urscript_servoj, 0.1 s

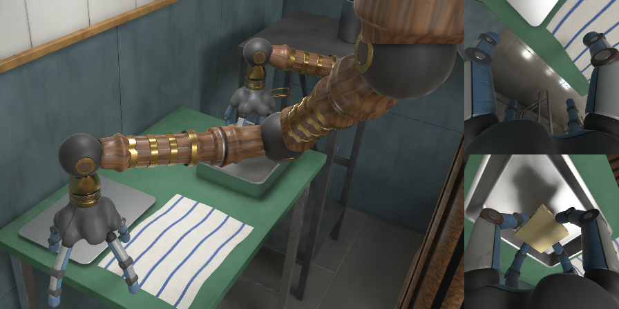R joints 77 41 -98 110 41 -100 -58, 551 -321 95, 0 0 -100, 0 100 0, 78, tips 0 -48 178, 50 0 178, 0 50 178, -49 0 178. L joints -50 45 95 104 -45 -97 37, 586 339 94, 0 0 -100, 0 -100 0, 195, tips 0 110 179, 110 0 179, 0 -110 179, -110 0 179. Torso joints 552. Base. Camera -17 930 926, 37 -75 -54, -87 -49 7
servoj([1.3498, 0.7219, -1.7160, 1.9259, 0.7213, -1.7406, -1.0104]) # right
rq_move(153) # right
set_thumb([0.000, -0.048, 0.178]) # right
set_index([0.050, 0.000, 0.178]) # right
set_middle([0.000, 0.050, 0.178]) # right
set_ring([-0.049, 0.000, 0.178]) # right
servoj([-0.8783, 0.7796, 1.6545, 1.8195, -0.7826, -1.6875, 0.6440]) # left
rq_move(0) # left
set_thumb([0.000, 0.110, 0.179]) # left
set_index([0.110, 0.000, 0.179]) # left
set_middle([0.000, -0.110, 0.179]) # left
set_ring([-0.110, 0.000, 0.179]) # left
set_torso([0.552])
set_base([0.000, 0.000, 0.0000])

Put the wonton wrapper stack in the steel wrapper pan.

servoj([1.3586, 0.7037, -1.7511, 1.8712, 0.6920, -1.6840, -1.0316]) # right
rq_move(172) # right
set_thumb([0.000, -0.024, 0.168]) # right
set_index([0.015, -0.001, 0.163]) # right
set_middle([0.000, 0.014, 0.163]) # right
set_ring([-0.015, 0.000, 0.164]) # right
set_base([0.000, 0.000, -0.0001])
